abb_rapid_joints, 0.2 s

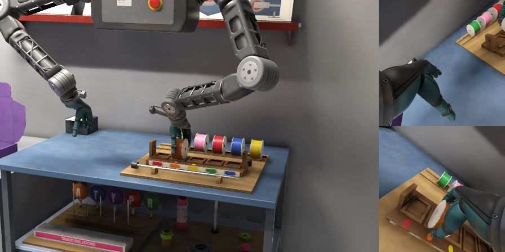R joints -29 31 -60 114 -50 -63 81, 137 -73 80, 0 -1 -100, 100 3 0, 74, tips 15 3 125, 21 92 126, 4 92 125, -13 92 121. L joints -49 71 -57 127 -65 -63 118, 31 273 134, 1 0 -100, -100 0 -1, 96, tips 15 12 123, 21 -106 124, 4 -106 125, -13 -107 122. Torso joints 593. Base. Camera -1411 -597 544, 93 29 -23, 30 -95 3
T_ROB_R: MoveAbsJ [-28.7,31.3,-60.2,113.5,-49.8,-63.3,80.5], vmax, fine, tool0;
T_ROB_R: g_MoveTo 74.2;
T_ROB_R: Set_thumb [15.3,2.7,124.8];
T_ROB_R: Set_index [21.2,91.7,125.8];
T_ROB_R: Set_middle [3.9,92.0,125.5];
T_ROB_R: Set_ring [-12.7,91.8,121.5];
T_ROB_L: MoveAbsJ [-48.9,70.6,-57.2,126.6,-65.5,-62.5,117.6], vmax, fine, tool0;
T_ROB_L: g_MoveTo 96.0;
T_ROB_L: Set_thumb [15.0,12.0,123.1];
T_ROB_L: Set_index [21.1,-105.7,124.2];
T_ROB_L: Set_middle [4.0,-106.2,125.3];
T_ROB_L: Set_ring [-12.6,-106.9,121.5];
Set_torso [593.1];
Set_base [0.0,0.0,0.0];

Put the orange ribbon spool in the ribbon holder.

T_ROB_R: MoveAbsJ [-28.6,31.0,-60.2,112.9,-49.9,-63.0,80.8], vmax, fine, tool0;
T_ROB_R: g_MoveTo 59.2;
T_ROB_R: Set_thumb [14.8,20.7,124.8];
T_ROB_R: Set_index [21.0,81.8,126.4];
T_ROB_R: Set_middle [3.9,87.0,125.3];
T_ROB_R: Set_ring [-12.5,88.6,121.7];
Set_base [0.0,-0.1,0.0];
